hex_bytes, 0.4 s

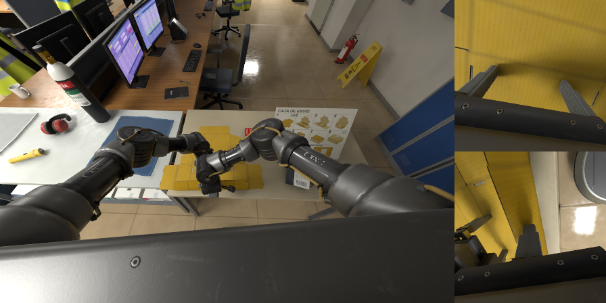R -62 753 280, 0 95 32, 0 32 -95, 0. L -104 796 409, 0 98 22, 100 0 1, 110. Base. Head -4 57. Camera 813, 0 84 54, 100 0 0

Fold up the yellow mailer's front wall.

80276D901800800800FFE800800800800800800000800800800800800
